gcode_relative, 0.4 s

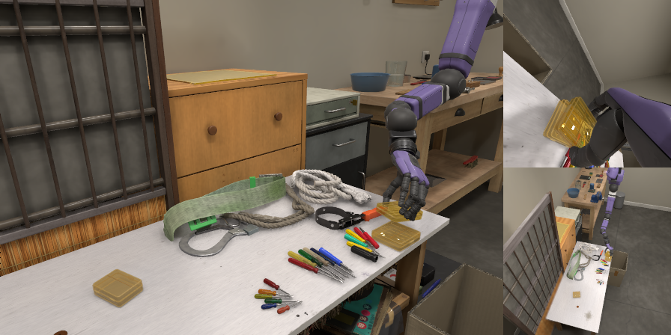R 554 99 74, 49 -14 -86, 30 95 2, 66, tips 15 8 122, 21 89 123, 4 88 123, -12 85 120, -28 85 106. Base. Camera 1327 489 473, -59 -73 -34, -77 64 -3

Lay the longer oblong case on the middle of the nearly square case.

G91 G1 X11.3 Y0.4 Z3.8 A0.0 B0.2 C10.9 S51.0
